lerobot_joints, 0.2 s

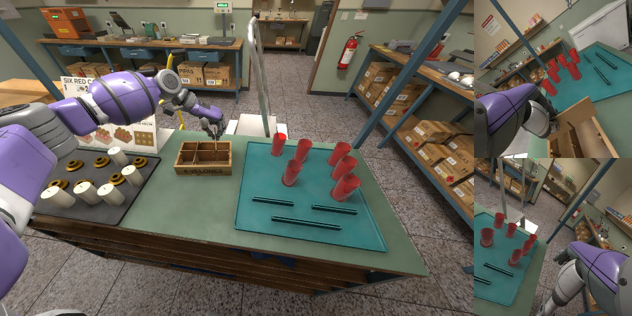R joints 122 91 -77 127 -97 80 -144, 400 -347 307, 0 0 -100, 100 0 0, 96, tips 15 -12 123, 21 106 124, 4 106 125, -13 107 122. L joints 92 57 -74 79 112 -59 -50, 556 253 143, 4 -8 -100, -47 88 -9, 0, tips 15 -40 124, 24 -52 126, 6 -53 125, -10 -42 56. Torso joints 478. Base. Camera 139 26 509, 66 23 -72, 32 -95 0
{"right_j1.pos": 122.3, "right_j2.pos": 91.4, "right_j3.pos": -77.5, "right_j4.pos": 126.8, "right_j5.pos": -96.8, "right_j6.pos": 80.0, "right_j7.pos": -144.1, "right_grip.pos": 100, "right_thumb_x.pos": 15.0, "right_thumb_y.pos": -12.0, "right_thumb_z.pos": 123.1, "right_index_x.pos": 21.1, "right_index_y.pos": 105.7, "right_index_z.pos": 124.2, "right_middle_x.pos": 4.0, "right_middle_y.pos": 106.3, "right_middle_z.pos": 125.3, "right_ring_x.pos": -12.5, "right_ring_y.pos": 106.7, "right_ring_z.pos": 121.6, "left_j1.pos": 92.2, "left_j2.pos": 57.4, "left_j3.pos": -73.6, "left_j4.pos": 79.0, "left_j5.pos": 111.7, "left_j6.pos": -59.5, "left_j7.pos": -50.3, "left_grip.pos": 0, "left_thumb_x.pos": 14.7, "left_thumb_y.pos": -39.5, "left_thumb_z.pos": 123.8, "left_index_x.pos": 23.5, "left_index_y.pos": -51.7, "left_index_z.pos": 125.6, "left_middle_x.pos": 6.3, "left_middle_y.pos": -52.5, "left_middle_z.pos": 124.8, "left_ring_x.pos": -10.0, "left_ring_y.pos": -42.2, "left_ring_z.pos": 56.0, "t1.pos": 477.8, "forward.pos": 0.0, "left.pos": 0.0, "turn_left.pos": 0.0}

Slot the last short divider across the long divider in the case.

{"right_j1.pos": 122.2, "right_j2.pos": 91.4, "right_j3.pos": -77.5, "right_j4.pos": 126.8, "right_j5.pos": -96.8, "right_j6.pos": 79.9, "right_j7.pos": -144.1, "right_grip.pos": 100, "right_thumb_x.pos": 14.9, "right_thumb_y.pos": -12.0, "right_thumb_z.pos": 123.1, "right_index_x.pos": 21.1, "right_index_y.pos": 105.6, "right_index_z.pos": 124.3, "right_middle_x.pos": 3.9, "right_middle_y.pos": 106.3, "right_middle_z.pos": 125.3, "right_ring_x.pos": -12.6, "right_ring_y.pos": 106.7, "right_ring_z.pos": 121.6, "left_j1.pos": 92.2, "left_j2.pos": 53.4, "left_j3.pos": -71.7, "left_j4.pos": 67.8, "left_j5.pos": 115.8, "left_j6.pos": -67.5, "left_j7.pos": -63.5, "left_grip.pos": 0, "left_thumb_x.pos": 17.4, "left_thumb_y.pos": -59.3, "left_thumb_z.pos": 115.5, "left_index_x.pos": 20.6, "left_index_y.pos": -40.6, "left_index_z.pos": 120.8, "left_middle_x.pos": 5.4, "left_middle_y.pos": -44.4, "left_middle_z.pos": 120.0, "left_ring_x.pos": -10.0, "left_ring_y.pos": -41.5, "left_ring_z.pos": 56.3, "t1.pos": 477.8, "forward.pos": -0.1, "left.pos": -0.2, "turn_left.pos": 0.0}
